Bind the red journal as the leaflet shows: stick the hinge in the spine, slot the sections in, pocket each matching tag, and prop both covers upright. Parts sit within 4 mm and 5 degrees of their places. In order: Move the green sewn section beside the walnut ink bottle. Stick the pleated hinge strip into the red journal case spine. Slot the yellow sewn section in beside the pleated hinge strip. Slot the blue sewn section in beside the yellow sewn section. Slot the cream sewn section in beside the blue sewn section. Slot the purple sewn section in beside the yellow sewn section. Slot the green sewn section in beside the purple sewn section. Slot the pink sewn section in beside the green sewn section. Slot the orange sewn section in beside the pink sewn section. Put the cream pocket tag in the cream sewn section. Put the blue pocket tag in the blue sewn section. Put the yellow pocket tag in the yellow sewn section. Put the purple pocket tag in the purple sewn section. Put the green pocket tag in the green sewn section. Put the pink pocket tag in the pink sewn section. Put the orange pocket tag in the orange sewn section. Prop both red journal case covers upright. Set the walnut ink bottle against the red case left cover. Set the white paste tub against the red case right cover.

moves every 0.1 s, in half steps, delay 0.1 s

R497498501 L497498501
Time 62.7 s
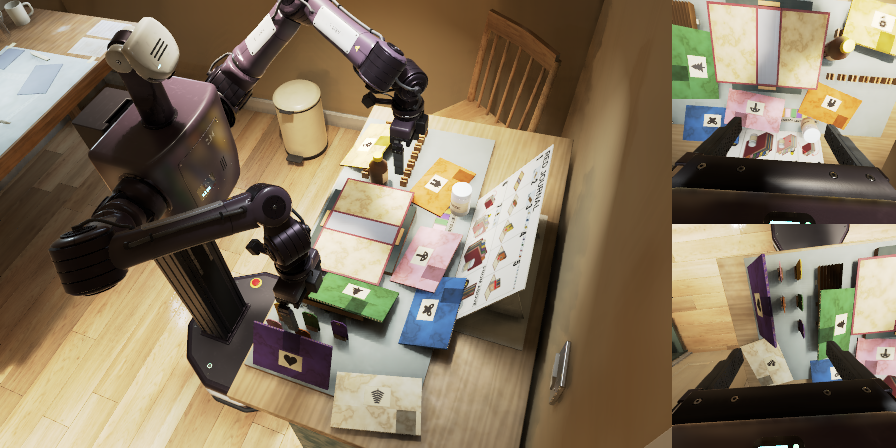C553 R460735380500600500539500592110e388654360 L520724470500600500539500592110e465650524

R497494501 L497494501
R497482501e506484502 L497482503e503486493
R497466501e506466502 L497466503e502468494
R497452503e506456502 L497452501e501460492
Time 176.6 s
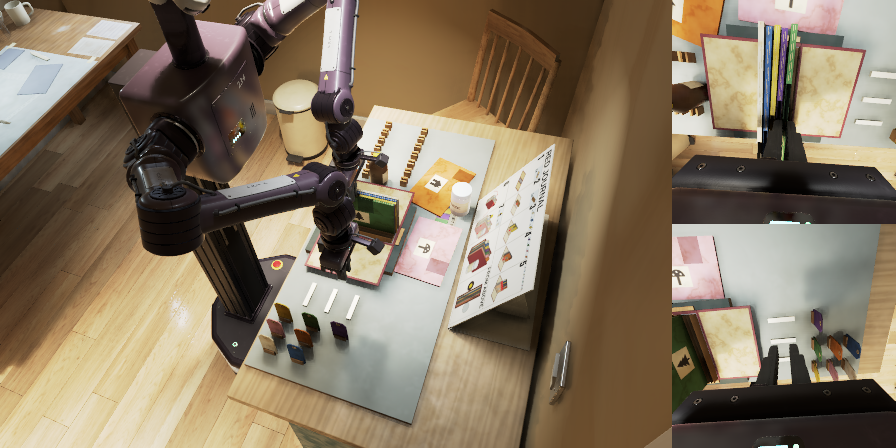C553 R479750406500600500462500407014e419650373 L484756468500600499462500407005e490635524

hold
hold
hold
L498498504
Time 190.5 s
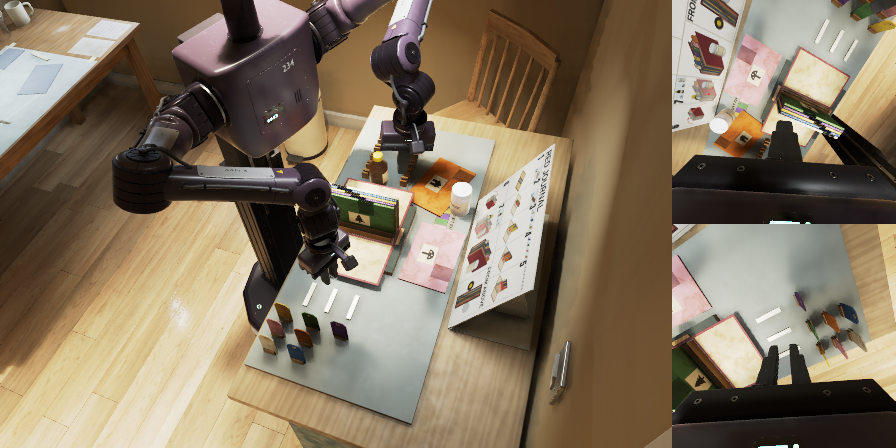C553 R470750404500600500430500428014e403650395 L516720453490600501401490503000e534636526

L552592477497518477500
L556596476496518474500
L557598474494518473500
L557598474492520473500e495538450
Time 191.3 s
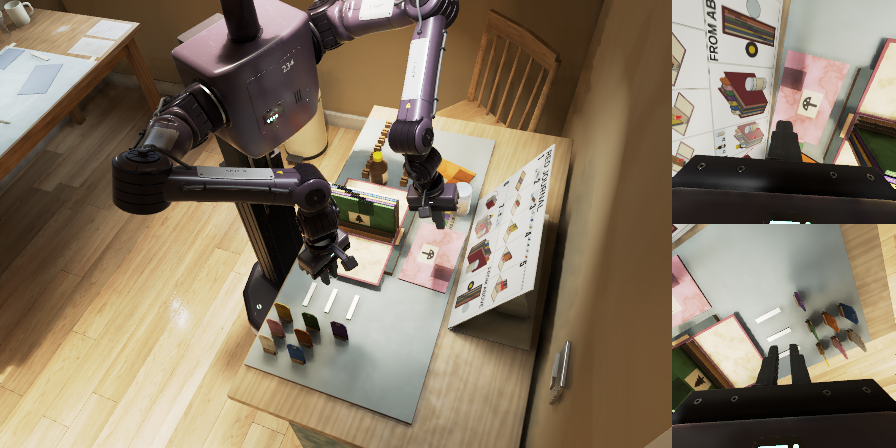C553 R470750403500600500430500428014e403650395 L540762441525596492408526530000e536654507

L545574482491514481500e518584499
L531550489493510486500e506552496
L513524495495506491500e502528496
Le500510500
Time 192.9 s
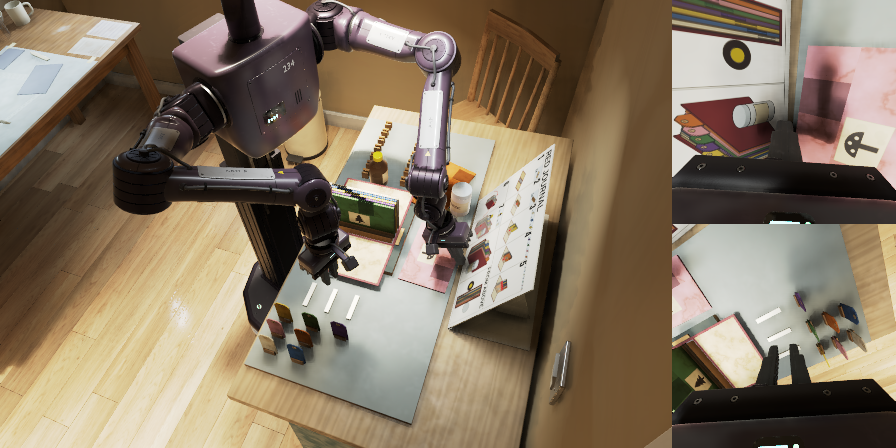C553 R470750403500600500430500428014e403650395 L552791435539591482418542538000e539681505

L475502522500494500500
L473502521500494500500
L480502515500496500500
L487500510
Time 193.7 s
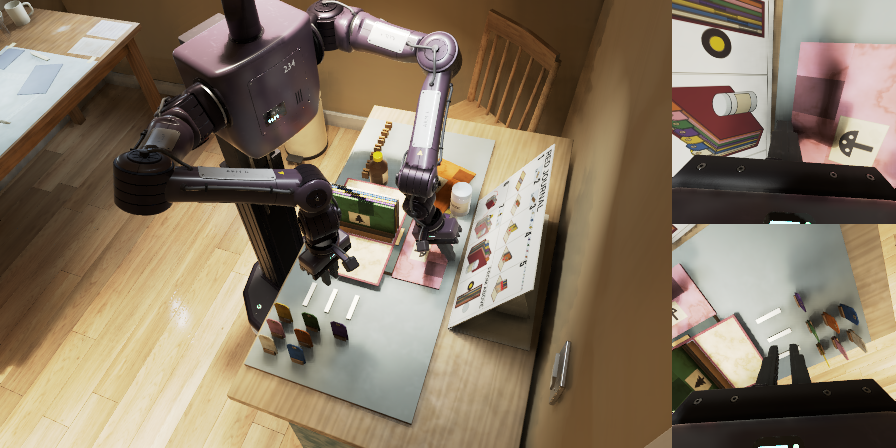C553 R471750403499600500430500428014e403650395 L546790439539590484416543534000e540681506

L486462507511500524500
L483462508516500539500
L480462511518500545500
L477466512520502545500
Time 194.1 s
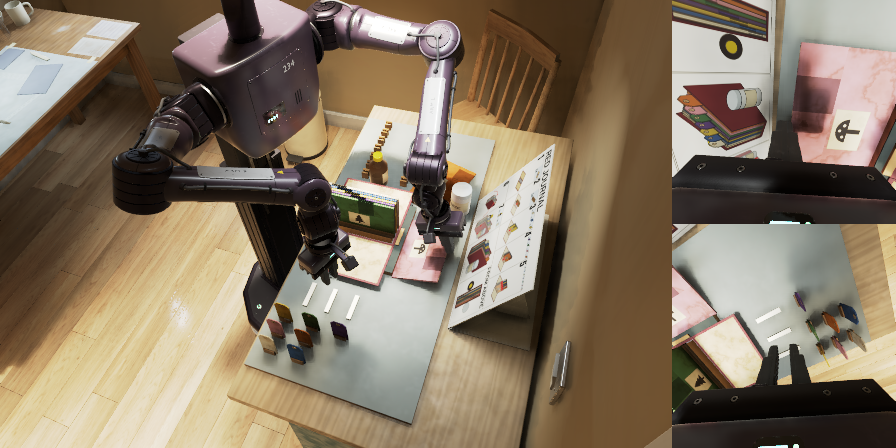C553 R470750403500600500430500428014e403650395 L545782440523597491410525536000e542676509

L472468514520502545500
L469468515518500545500e481494472
L464472517518500545500
L463476519518502545500
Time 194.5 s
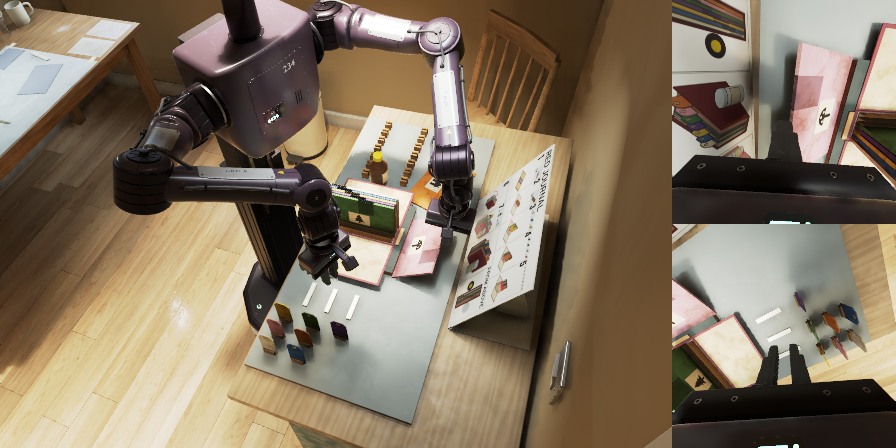C553 R470750403500600500430500428014e403650395 L541774441490599504408489537000e540674507

L463482519517500542500
L466486518515500535540e462510447
L475494513508500521540e471504466
L487500510503500508540
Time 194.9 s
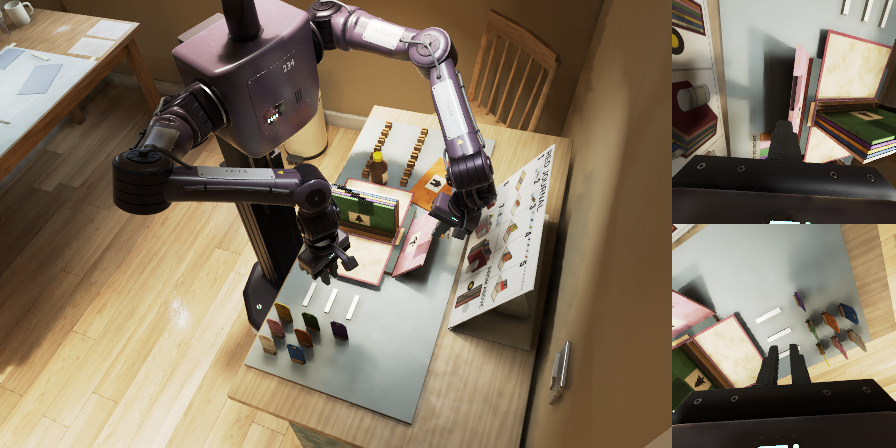C553 R470750403500600500430500428014e403650395 L534769444461591515416458534000e535675498

L492504508501500503540
L495506507500500500540
L493506506500502500538
hold
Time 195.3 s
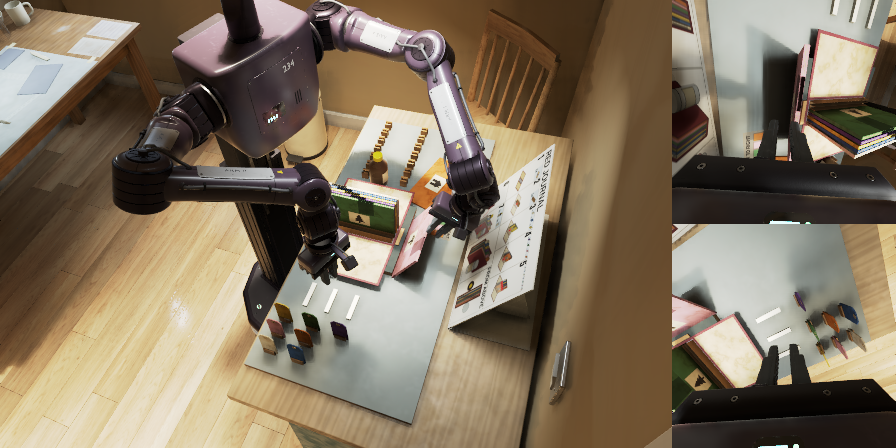C553 R470750404500600500430500428014e403650395 L534768444457589516417454533022e533675497

hold
L492506508500500500500
L483506510505500509500
L474506515507500518500e475512472
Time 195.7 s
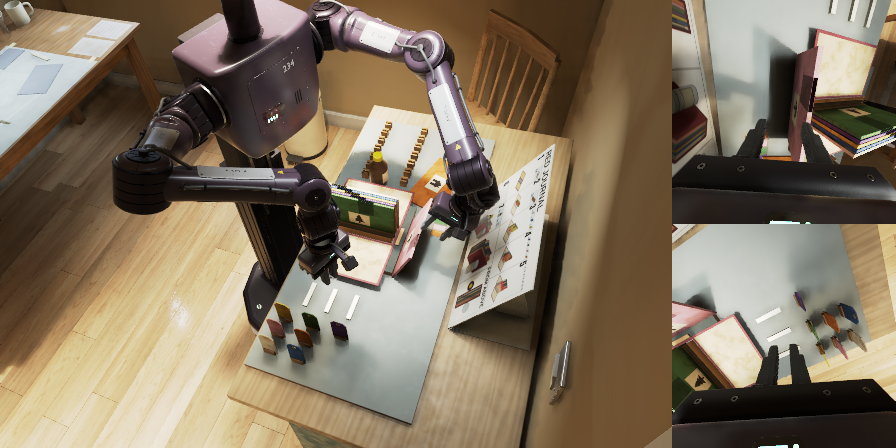C553 R470750404500600500430500428014e403650395 L533768444457589517418454533046e533675497

L469508515508500521500e474508474
L472508514507500518500e479512478
L483498510502502510500
L496488505
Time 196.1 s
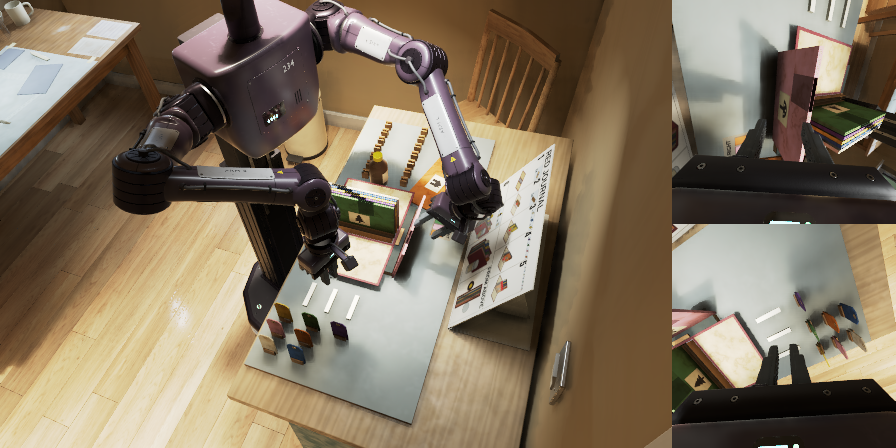C553 R470750404500600500430500428014e403650395 L528768446443579523427439529046e528676491

L501488503499500497500
hold
L498498506499500497500
L497500507497500492460
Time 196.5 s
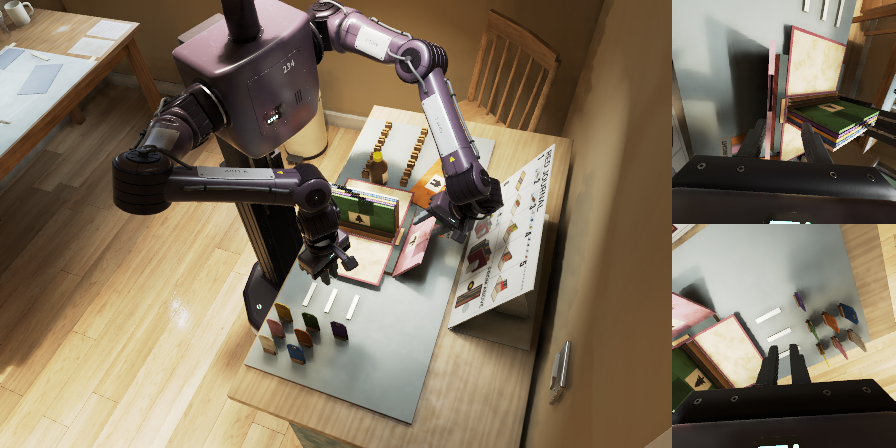C553 R470750403500600500430500428014e403650395 L528766446443579523427438530045e528674491

L492502508493500482460
L489502510487500468460e553474564
L481498514483500458500e553474575
L472492514479500452500e546486574
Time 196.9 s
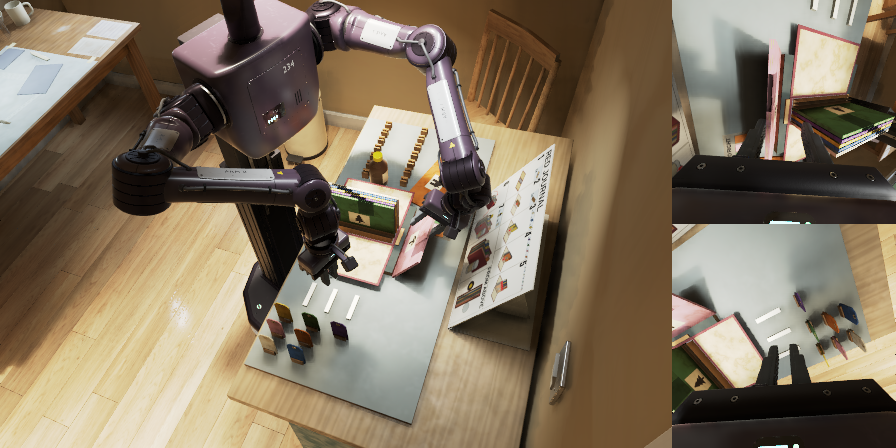C553 R470750403500600500430500428014e403650395 L526767447455587519419451533045e536671501

L473490512483500460467e527492549
L482492505488500477500
L490496502496500489500
L495500502498500495500
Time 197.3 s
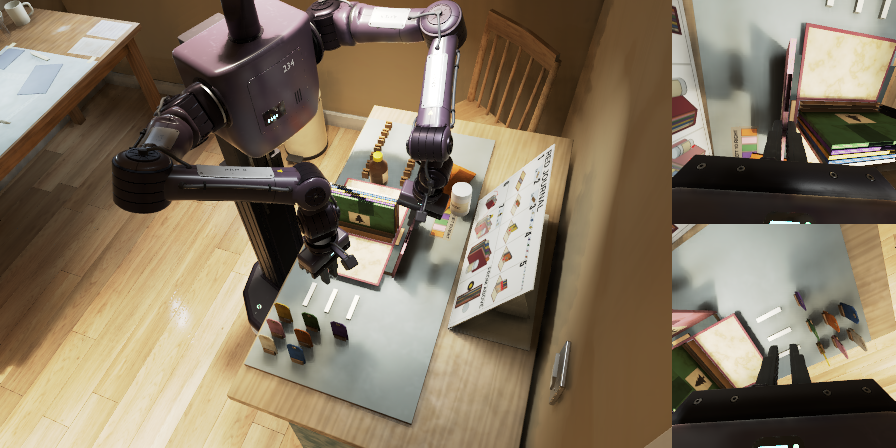C553 R470750404500600500430500428014e403650395 L521765449481598507409480537005e543668513

hold
hold
L498498506
hold
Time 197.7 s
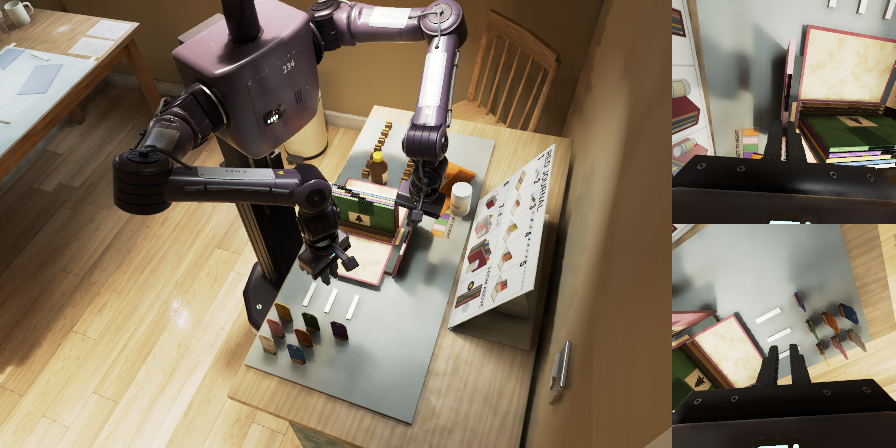C553 R470750403500600500430500428014e403650395 L521765449483598506409482537005e543667513

hold
hold
hold
L502486501
L504466500
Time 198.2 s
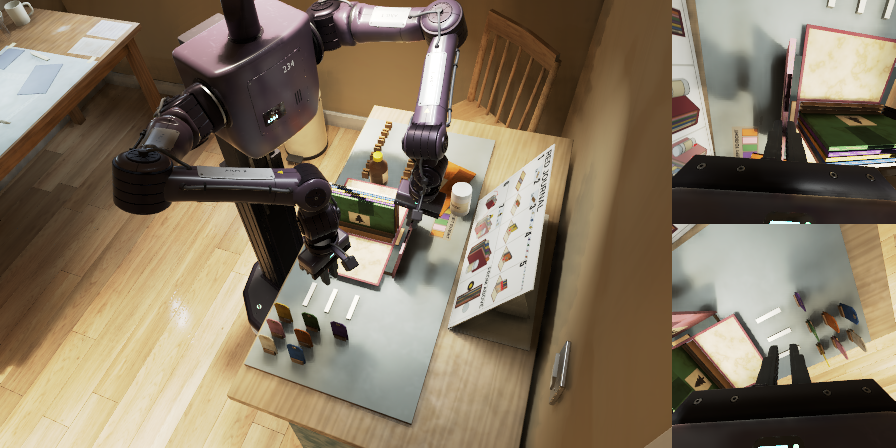C553 R470750403500600500430500428014e403650395 L521765449483598506409482537005e543667513

L506436501
L504410500501500498500e487438505
L502390501e476416505
L498380504e469410511
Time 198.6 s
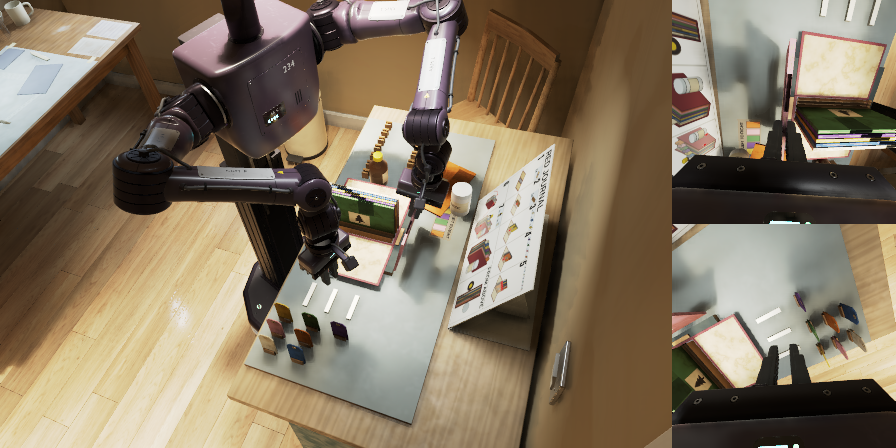C553 R470750403500600500430500428014e403650395 L522755449483598506409482537005e542659515

L494380504500496500500e464414513
L488390503500488500500e462422516
L475410507499474497500e472442520
L463434510500458496500e485466524
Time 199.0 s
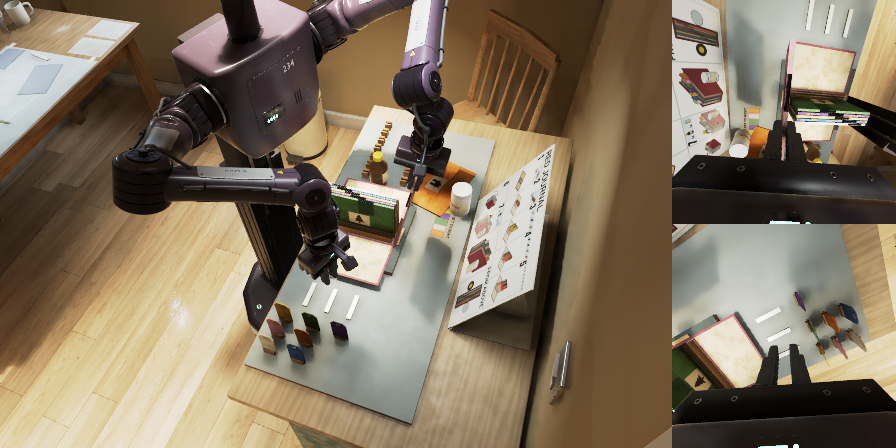C553 R470750404500600500430500428014e403650395 L521726449484599505407483533005e535640520

L449460513501440494500e492478523
L436480516500426491500e499492517
L427492517501416492500e505504504
L425498518503412493500e498502488
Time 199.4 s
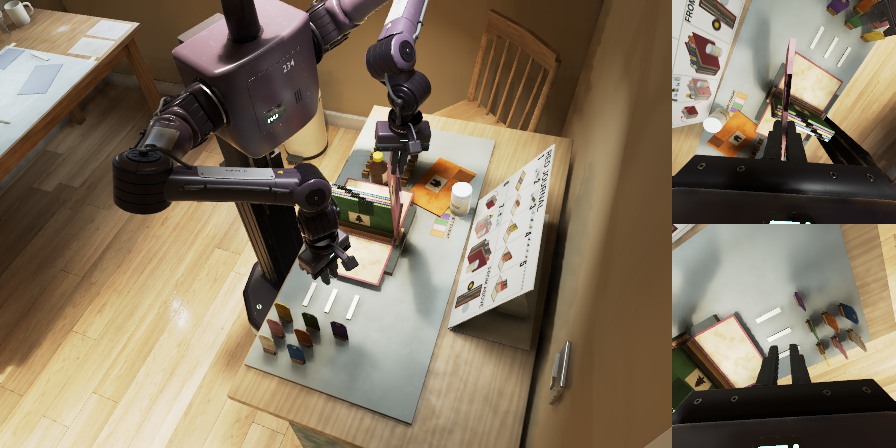C553 R470750404500600500430500428014e403650395 L510717451489599499401489490005e533634526

L424500519504410491500e483486479
L424504519506412492500e475484472
L431514518507420494500e471484466
L443532517506434496500e478498460
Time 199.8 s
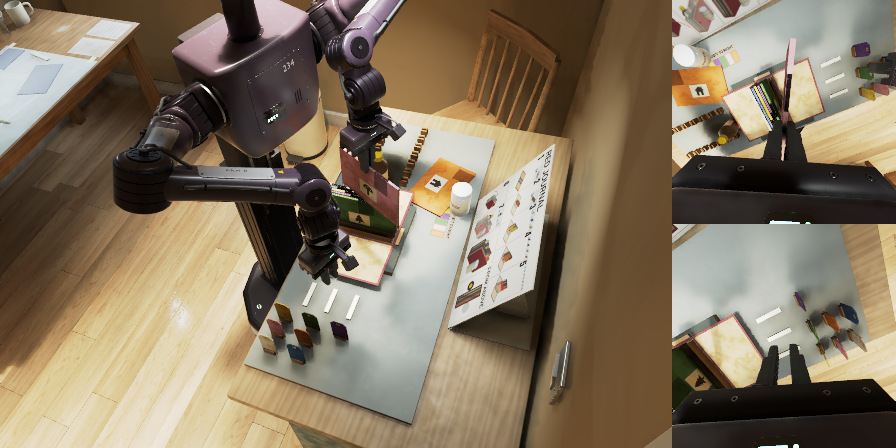C553 R470750404500600500430500428014e403650395 L493717455498600497429496430005e530632522

L461560514503452497500e495520456
L478586510503470499500e507540453
L491602507502486501500e512550453
L500606509e520562459
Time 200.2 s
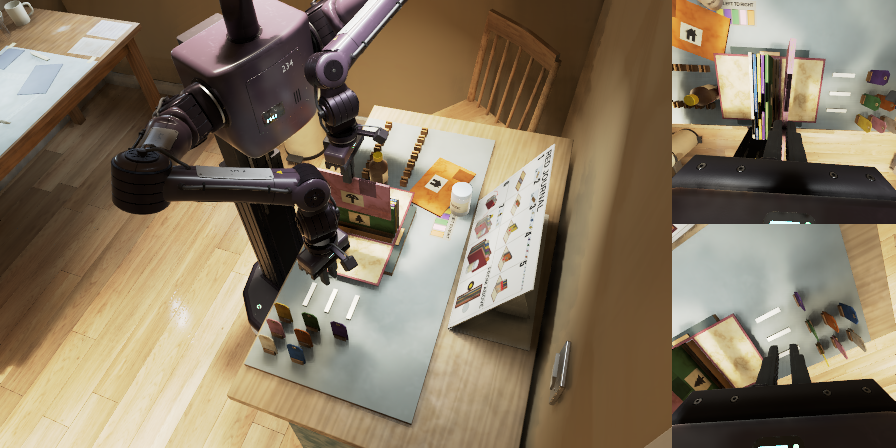C553 R470750403500600500430500428014e403650395 L484730457501600500460500408005e528635513

L507586520
L511560531
L510532533
L508516527
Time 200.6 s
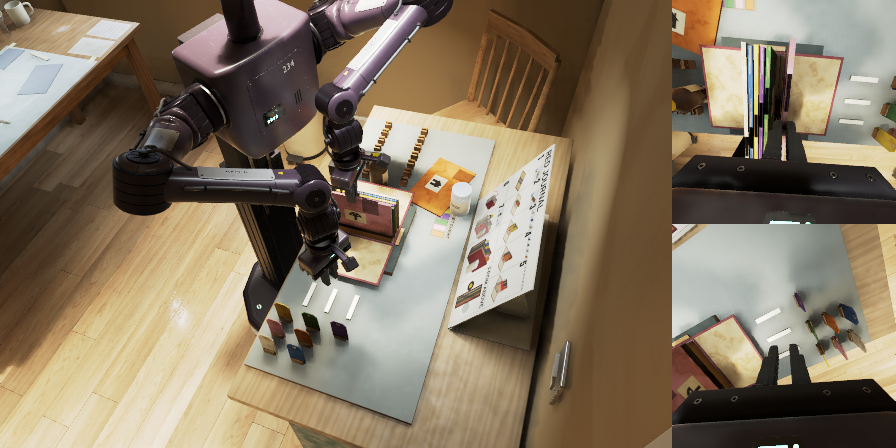C553 R470750403500600500430500428014e403650395 L485749460501600501462501408005e532646507

L504506517
L502500505
L500498500500498500500
hold
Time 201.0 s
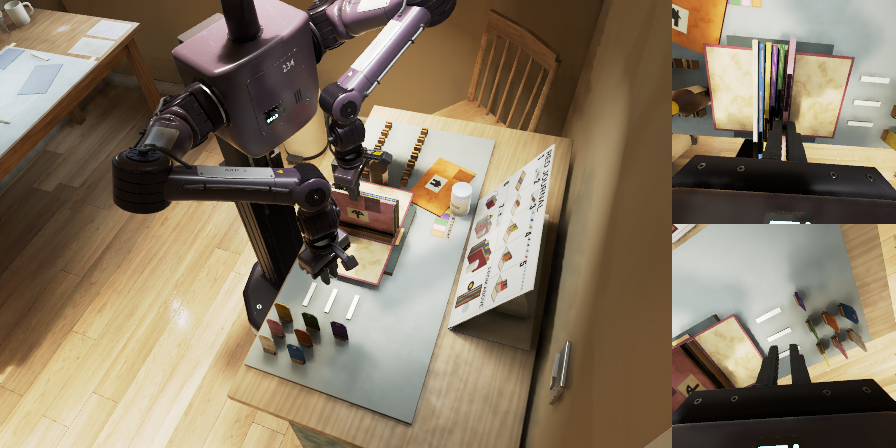C553 R470750404500600500430500428014e403650395 L486752464501600500462501408005e533647509

hold
L500498504
hold
L500502504
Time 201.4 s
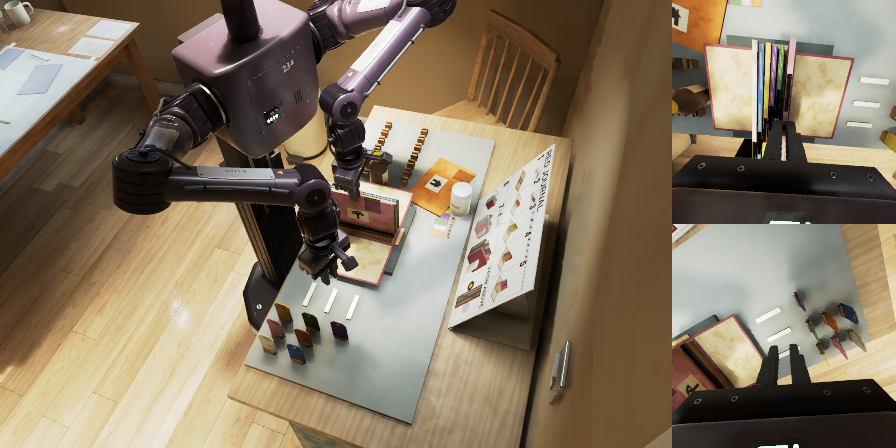C553 R470750403500600500430500428014e403650395 L486752464501600500463501407005e533648509

L497506507499502502500
L496512509
L499516506
L498518504
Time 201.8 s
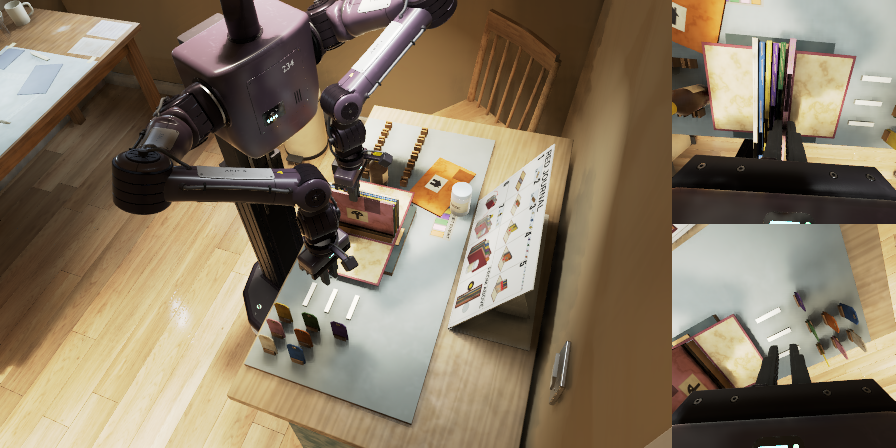C553 R470750403500600500430500428014e403650395 L486753464500600500462500408005e534649509

L498514504
L501508503
L501502503
hold
